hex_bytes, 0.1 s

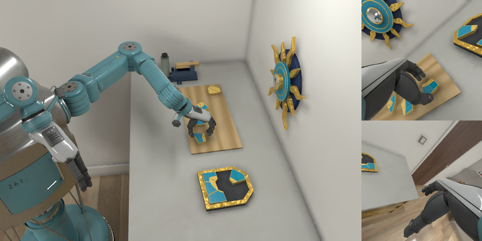R -278 647 490, 0 100 0, 71 0 -71, 96, tips 15 -12 123, 21 106 124, 4 106 125. L 57 920 866, 1 100 0, -97 0 -22, 49, tips 15 -15 124, 24 -79 126, 6 -79 125. Camera 966, -1 70 71, 100 2 0

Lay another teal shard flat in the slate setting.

8008008008008008000008008008008008008008008008008027FF8468008008007F0800800800800800800800800800
